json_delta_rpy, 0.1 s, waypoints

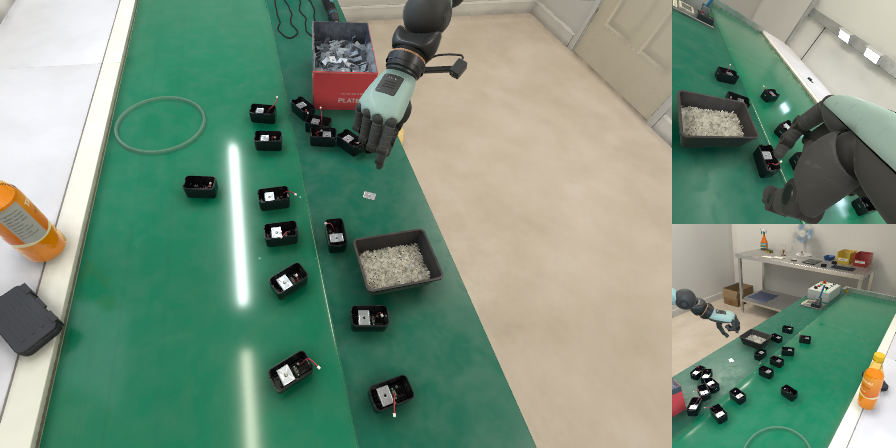R 267 38 883, 23 7 -97, 96 16 24, 18, tips 15 23 124, 22 67 125, 5 43 74, -11 41 65, -27 37 59. Base. Camera 700 256 1331, -48 -33 -81, -63 78 5

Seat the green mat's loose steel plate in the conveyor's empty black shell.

{"arm": {"position": {"x": -10.3, "y": -25.8, "z": -64.3}, "rotation": {"roll": -3.9, "pitch": 12.2, "yaw": 2.5}, "grip": 0.23, "thumb": {"thumb_x": 0.0, "thumb_y": -1.7, "thumb_z": 1.0}, "index": {"index_x": 0.4, "index_y": 5.5, "index_z": 0.9}, "middle": {"middle_x": 0.0, "middle_y": 0.1, "middle_z": 0.2}, "ring": {"ring_x": 0.2, "ring_y": -0.8, "ring_z": 0.7}, "little": {"little_x": 0.0, "little_y": 0.1, "little_z": 1.1}}, "base": {"forward": 0.3, "left": -0.2, "turn_left": 0.0}}
